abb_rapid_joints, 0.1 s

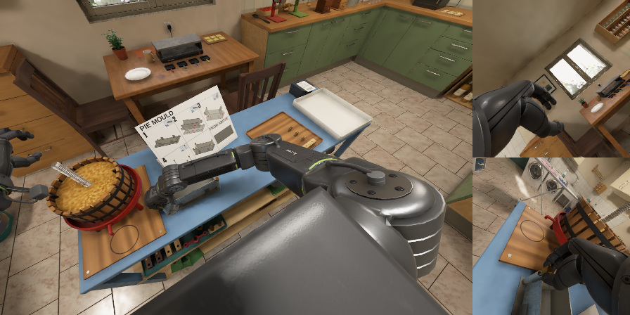R joints 53 17 -87 90 46 -43 11, 443 102 99, 3 4 -100, 39 92 4, 6, tips 12 28 104, 20 48 105, 5 45 106, -8 36 47, -18 35 42. L joints 77 74 -89 121 -19 -38 102, 590 260 403, 78 -13 -62, -61 11 -79, 32, tips 13 -17 105, 20 -62 106, 5 -61 105, -8 -34 55, -18 -33 50. Torso joints 851. Base. Head -31 55. Camera 116 -36 710, 49 -30 -82, -52 -85 0
T_ROB_R: MoveAbsJ [52.7,16.6,-87.1,89.8,46.0,-43.2,11.4], vmax, fine, tool0;
T_ROB_R: g_MoveTo 5.5;
T_ROB_R: Set_thumb [12.3,28.3,103.9];
T_ROB_R: Set_index [20.0,48.3,105.2];
T_ROB_R: Set_middle [5.2,44.5,105.5];
T_ROB_R: Set_ring [-8.2,36.3,46.7];
T_ROB_R: Set_little [-18.4,35.1,42.5];
T_ROB_L: MoveAbsJ [76.7,74.2,-89.4,121.1,-18.9,-38.4,102.4], vmax, fine, tool0;
T_ROB_L: g_MoveTo 31.9;
T_ROB_L: Set_thumb [12.5,-17.1,104.6];
T_ROB_L: Set_index [19.8,-62.1,105.6];
T_ROB_L: Set_middle [5.0,-61.2,105.4];
T_ROB_L: Set_ring [-8.4,-33.8,55.4];
T_ROB_L: Set_little [-18.0,-33.0,50.1];
Set_torso [850.6];
Set_base [0.0,0.0,0.0];
Set_head [-31.5,54.6];

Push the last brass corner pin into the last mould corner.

T_ROB_R: MoveAbsJ [51.7,16.3,-87.5,88.2,45.4,-41.7,10.6], vmax, fine, tool0;
T_ROB_R: g_MoveTo 0.0;
T_ROB_R: Set_thumb [12.6,37.8,100.9];
T_ROB_R: Set_index [18.2,40.3,102.2];
T_ROB_R: Set_middle [5.0,41.1,103.8];
T_ROB_R: Set_ring [-8.3,35.7,47.2];
T_ROB_R: Set_little [-18.0,34.4,43.0];
T_ROB_L: g_MoveTo 31.8;
T_ROB_L: Set_thumb [12.7,-17.0,104.5];
T_ROB_L: Set_index [19.2,-62.6,105.4];
T_ROB_L: Set_middle [5.0,-61.1,105.4];
T_ROB_L: Set_ring [-8.4,-33.8,55.0];
T_ROB_L: Set_little [-17.5,-32.9,49.6];
Set_head [-31.3,54.7];
